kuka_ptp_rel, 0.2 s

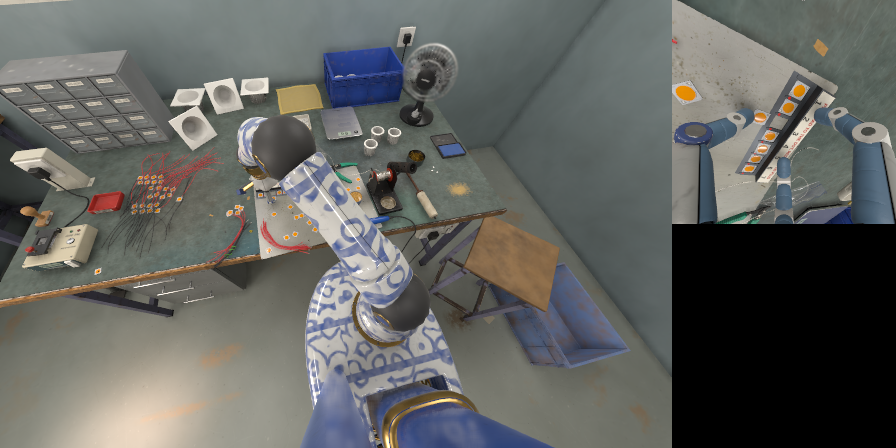R joints -36 47 -8 88 -6 31 39, 585 263 792, 29 -1 -96, 96 -4 29, 77, tips 0 -46 147, 41 23 147, -41 23 147. Torso joints 474. Base. Camera 4 137 1480, 48 -11 -87, -22 -98 0

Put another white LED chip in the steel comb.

PTP_REL {A1 0.53, A2 0.38, A3 0.22, A4 -1.11, A5 0.06, A6 0.65, A7 -0.45}
GRIP(78.3)
